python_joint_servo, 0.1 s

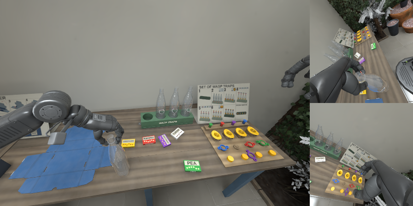R joints 126 79 -79 102 89 -100 26, 377 -440 482, 0 0 -100, 100 -8 0, 52, tips 15 13 124, 24 80 125, 7 80 125, -10 40 66, -21 39 59. L joints 70 66 -57 129 97 -70 -7, 339 169 267, -1 0 -100, -38 92 1, 23, tips 15 -27 124, 24 -64 125, 6 -65 125, -10 -40 61, -21 -40 55. Torso joints 356. Base. Head 0 36. Camera 81 -1 644, 81 0 -59, 0 -100 0
right.servo_j([2.203, 1.384, -1.386, 1.775, 1.554, -1.754, 0.452])
right.gripper.move(0.052)
right.move_thumb(0.015, 0.013, 0.124)
right.move_index(0.024, 0.080, 0.125)
right.move_middle(0.007, 0.080, 0.125)
right.move_ring(-0.010, 0.040, 0.066)
right.move_little(-0.021, 0.039, 0.059)
left.servo_j([1.222, 1.149, -0.987, 2.247, 1.699, -1.224, -0.118])
left.gripper.move(0.023)
left.move_thumb(0.015, -0.027, 0.124)
left.move_index(0.024, -0.064, 0.125)
left.move_middle(0.006, -0.065, 0.125)
left.move_ring(-0.010, -0.040, 0.061)
left.move_little(-0.021, -0.040, 0.055)
torso.move(0.356)
base.move(0.000, 0.000, 0.000)
head.move(0.002, 0.627)

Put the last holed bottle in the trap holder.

left.gripper.move(0.008)
left.move_thumb(0.015, -0.035, 0.122)
left.move_index(0.024, -0.059, 0.124)
left.move_middle(0.006, -0.060, 0.123)
left.move_ring(-0.010, -0.040, 0.058)
left.move_little(-0.021, -0.040, 0.053)
head.move(0.004, 0.629)
